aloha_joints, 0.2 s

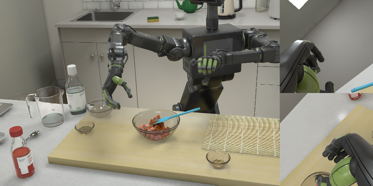R joints -19 117 11 74 -70 37 -79, 578 -585 201, 77 42 -48, 23 -89 -40, 42, tips 15 18 124, 21 75 125, 4 75 125, -12 75 121, -28 78 109. L joints 94 -5 -88 84 -4 -53 86, 550 -265 226, 75 -46 -49, -34 36 -87, 29, tips 16 -17 107, 16 -77 108, 7 -44 74, -10 -40 66, -21 -40 59. Torso joints 419. Camera 1818 -751 779, -90 17 -41, 21 97 -7
[1.647, -0.091, -1.529, 1.468, -0.068, -0.933, 1.506, 0.30, 0.016, -0.017, 0.107, 0.016, -0.077, 0.108, 0.007, -0.044, 0.074, -0.010, -0.040, 0.066, -0.021, -0.040, 0.059, -0.334, 2.040, 0.201, 1.284, -1.226, 0.654, -1.380, 0.44, 0.015, 0.018, 0.124, 0.021, 0.075, 0.125, 0.004, 0.075, 0.125, -0.012, 0.075, 0.121, -0.028, 0.078, 0.109, 0.419]

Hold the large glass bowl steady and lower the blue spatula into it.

done
